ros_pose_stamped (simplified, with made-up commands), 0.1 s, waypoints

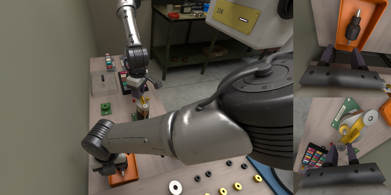R 439 -2 164, 0 0 -100, 67 74 0, 28. L 589 264 101, 0 0 -100, -100 4 0, 50. Base. Camera 542 468 591, -21 -69 -69, -96 27 3
right_pose: {position: {x: 0.4387, y: -0.0020, z: 0.1639}, orientation: {x: -0.360, y: -0.933, z: 0.000, w: 0.001}}
right_gripper: {position: 0.0279}
left_pose: {position: {x: 0.5891, y: 0.2644, z: 0.1014}, orientation: {x: 0.693, y: -0.721, z: 0.000, w: 0.000}}
left_gripper: {position: 0.0504}
base: {forward: 0.0000, left: 0.0000, turn_left: 0.000}

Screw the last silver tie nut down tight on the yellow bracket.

right_pose: {position: {x: 0.4384, y: -0.0016, z: 0.1639}, orientation: {x: -0.365, y: -0.931, z: -0.001, w: 0.001}}
right_gripper: {position: 0.0000}
left_pose: {position: {x: 0.5892, y: 0.2644, z: 0.1016}, orientation: {x: 0.693, y: -0.721, z: 0.007, w: 0.004}}
base: {forward: -0.0004, left: 0.0000, turn_left: 0.000}
